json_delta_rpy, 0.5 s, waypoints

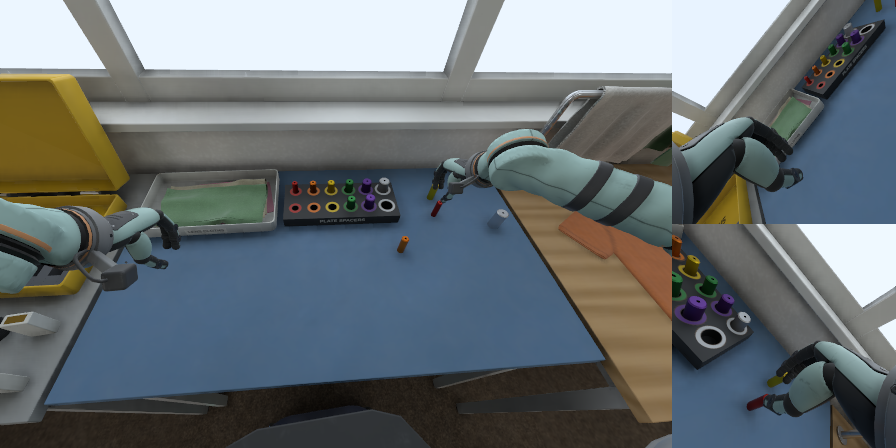R 580 -322 86, 5 0 -100, 100 0 5, 27, tips 13 20 105, 17 60 105, 3 59 105. L 440 206 148, 0 0 -100, -98 18 0, 20, tips 13 -23 105, 18 -55 105, 3 -56 105. Base. Head -8 38. Camera 208 -13 492, 60 -11 -79, -14 -99 3

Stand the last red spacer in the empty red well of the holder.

{"right": {"position": {"x": -0.3, "y": -10.3, "z": -42.1}, "rotation": {"roll": 0.0, "pitch": 0.5, "yaw": 0.0}, "grip": 0.33, "thumb": {"thumb_x": -0.1, "thumb_y": 0.1, "thumb_z": 0.0}, "index": {"index_x": 0.0, "index_y": -0.1, "index_z": 0.0}, "middle": {"middle_x": 0.0, "middle_y": -0.1, "middle_z": 0.0}}, "left": {"position": {"x": 0.6, "y": 0.4, "z": -0.4}, "rotation": {"roll": -0.1, "pitch": 0.1, "yaw": 0.9}, "thumb": {"thumb_x": -0.1, "thumb_y": 0.5, "thumb_z": -0.4}, "middle": {"middle_x": 0.1, "middle_y": 0.2, "middle_z": 0.3}}, "base": {"forward": -0.1, "left": 0.1, "turn_left": 0.0}, "head": {"pan": -0.1, "tilt": 0.1}}
